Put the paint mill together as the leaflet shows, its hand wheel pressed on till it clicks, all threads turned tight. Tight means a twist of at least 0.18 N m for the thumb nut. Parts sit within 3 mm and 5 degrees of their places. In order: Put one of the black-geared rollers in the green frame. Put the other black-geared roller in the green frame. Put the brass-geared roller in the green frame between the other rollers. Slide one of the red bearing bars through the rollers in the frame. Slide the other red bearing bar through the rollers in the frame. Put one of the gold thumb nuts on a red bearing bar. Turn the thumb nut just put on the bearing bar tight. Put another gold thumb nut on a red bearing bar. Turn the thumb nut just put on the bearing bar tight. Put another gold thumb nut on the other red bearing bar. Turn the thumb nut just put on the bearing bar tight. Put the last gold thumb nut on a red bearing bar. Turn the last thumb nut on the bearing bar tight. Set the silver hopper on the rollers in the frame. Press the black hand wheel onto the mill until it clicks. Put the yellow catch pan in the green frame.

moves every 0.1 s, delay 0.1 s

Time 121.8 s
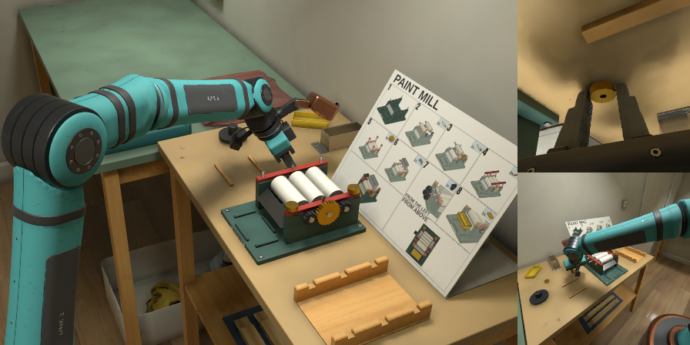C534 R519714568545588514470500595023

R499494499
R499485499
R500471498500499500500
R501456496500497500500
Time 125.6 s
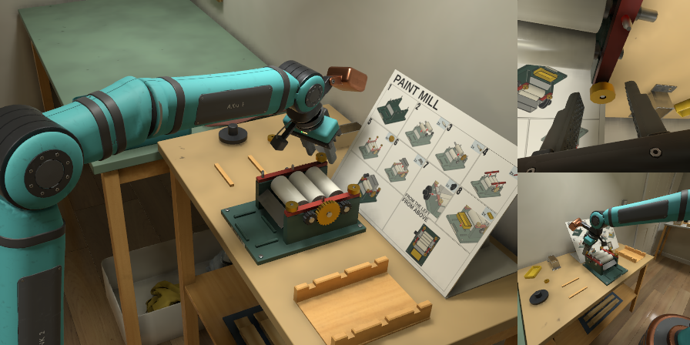C534 R533691546526589536418501558045

R497498499492440503500
R497499498491434502500
R497498498490430501500
R498499498490428499500
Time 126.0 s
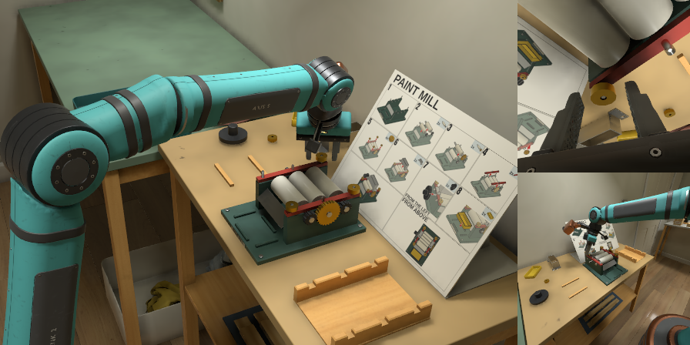C534 R533692546501593536400501500045

R498498497490427497500
R499499497491427495500
R499498497492427493500
R499498497493427492500
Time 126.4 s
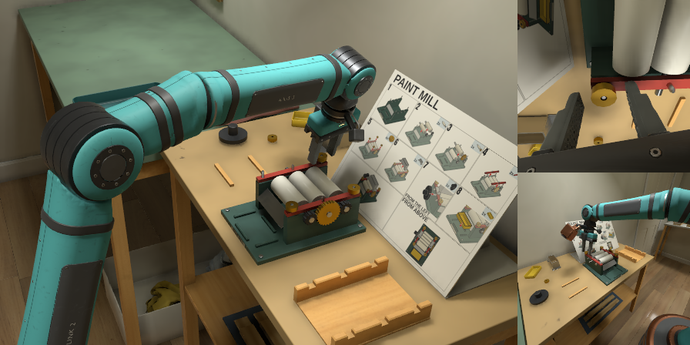C534 R532692546483597520427502431045

R500498498494427491500
R500498498497427493500
R500498499498428496500
R500498498499435498500
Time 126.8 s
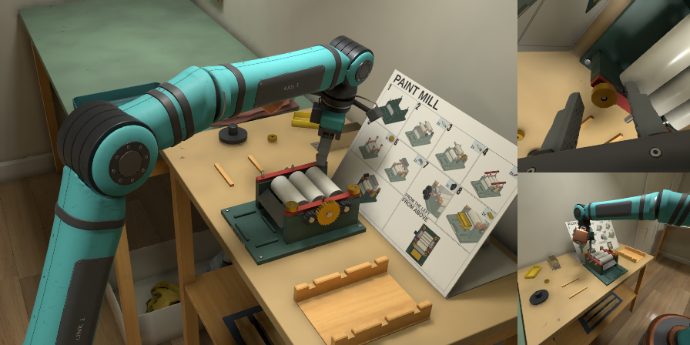C534 R532691546484599502495501400045

R499499499499445500460
R499499499499462500460
R499498499499479500463
hold
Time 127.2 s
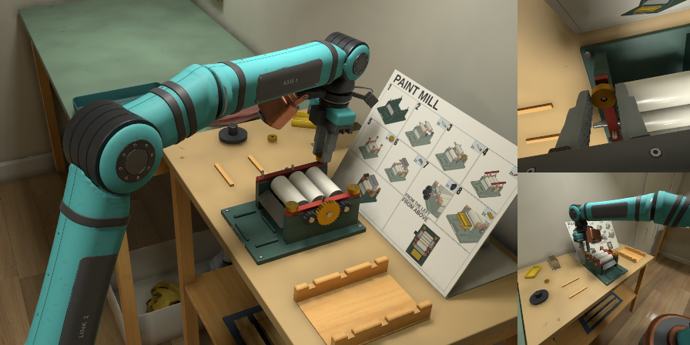C534 R533692546486599493549500413025

R499498499500501500500
R499499499500523500500
R499499499500546500500
R499499499500566500500
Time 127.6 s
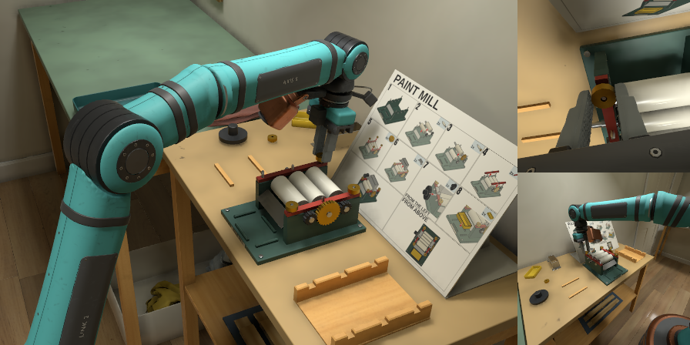C534 R533692546486599493544500410025

R499499499500576500500
R499499499500579500500
R499499499500581500500
R499499499501581500500
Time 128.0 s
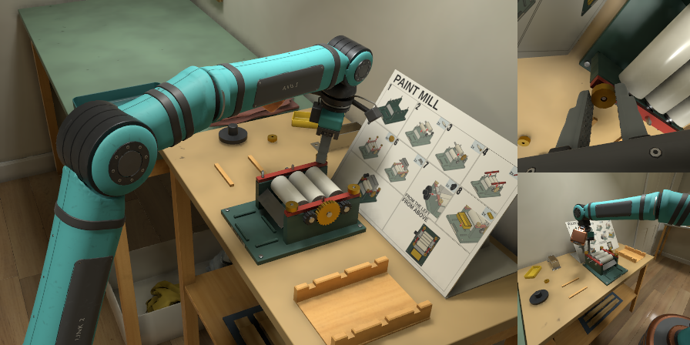C534 R533692546486599506459500409025

R499499499501580500500
R499499499501578500500
R499499499500576500500
R499499499500575500500
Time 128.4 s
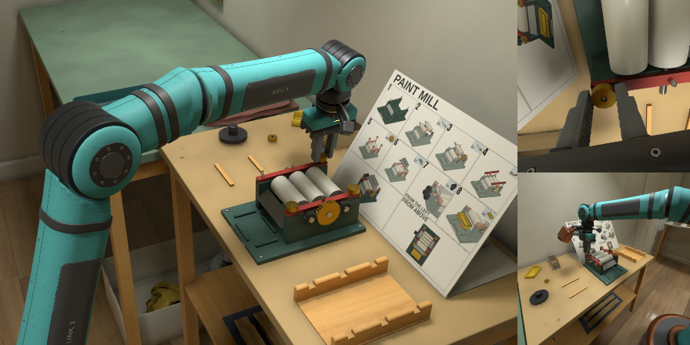C534 R533692546494599514409500459025

R499499499500574500500
R500499499501573499500
R500499499501572499500
R500499499500571499500
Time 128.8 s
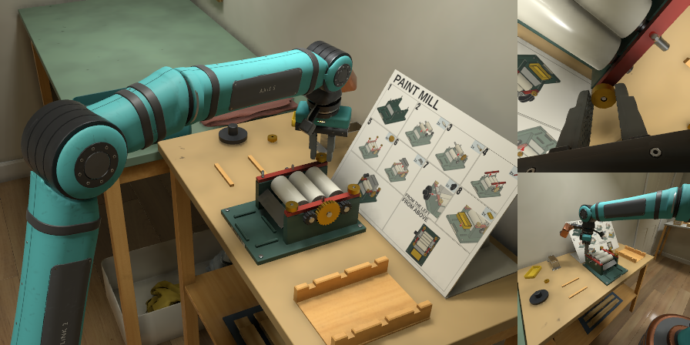C534 R533692546507599514409500542025

R500499499500571500500
R500499499500571500500
R500499499500572499500
R500499499500572499500
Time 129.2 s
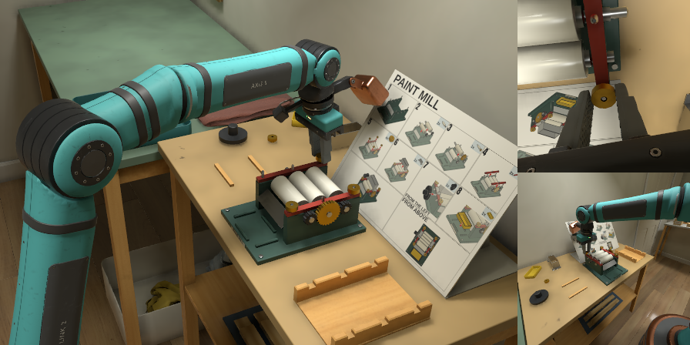C534 R533692546513599507453500588025

R500499499500573499500
R500499499500575499500
R500499499500576499500
R499499499500578499500
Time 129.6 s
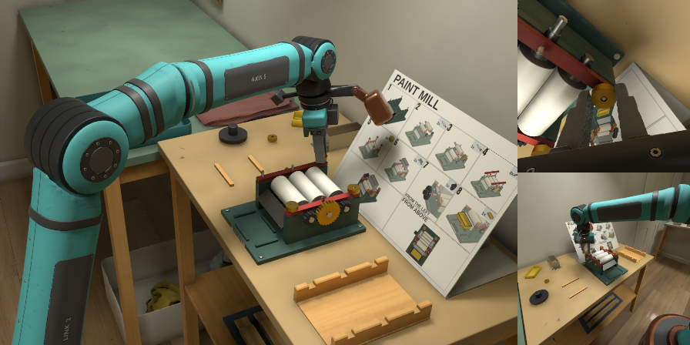C534 R533692546515599496528500596025

R499499499500579500500
R499499499500580500500
R499499498500581500500
R499499498500581500500
